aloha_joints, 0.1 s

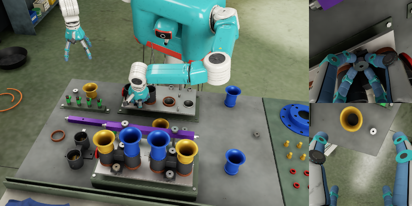R joints 97 67 -84 106 -75 84 -33, 450 -248 220, 1 0 -100, 2 -100 0, 126, tips 0 -73 123, 72 0 123, 0 72 123, -72 0 123. L joints 79 41 -79 90 -76 75 20, 436 91 87, -22 -23 -95, 74 -67 -1, 23, tips 0 19 123, 19 0 123, 0 -17 123, -19 0 124. Torso joints 432. Base. Camera 1107 670 916, -58 -43 -69, -59 80 0
[1.384, 0.709, -1.373, 1.579, -1.333, 1.302, 0.343, 0.18, 0.000, 0.019, 0.123, 0.019, 0.000, 0.123, 0.000, -0.017, 0.123, -0.019, 0.000, 0.124, 1.691, 1.164, -1.472, 1.855, -1.314, 1.460, -0.575, 1.00, 0.000, -0.073, 0.123, 0.072, 0.000, 0.123, 0.000, 0.072, 0.123, -0.072, 0.000, 0.123, 0.432, 0.000, 0.000, 0.000]

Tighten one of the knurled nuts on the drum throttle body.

[1.391, 0.676, -1.371, 1.532, -1.319, 1.354, 0.195, 0.04, 0.000, -0.008, 0.107, -0.017, 0.000, 0.097, 0.000, 0.017, 0.097, 0.015, 0.000, 0.098, 1.690, 1.165, -1.472, 1.854, -1.314, 1.460, -0.576, 1.00, 0.000, -0.073, 0.123, 0.072, 0.000, 0.123, 0.000, 0.072, 0.123, -0.072, 0.000, 0.123, 0.432, 0.000, 0.000, 0.000]
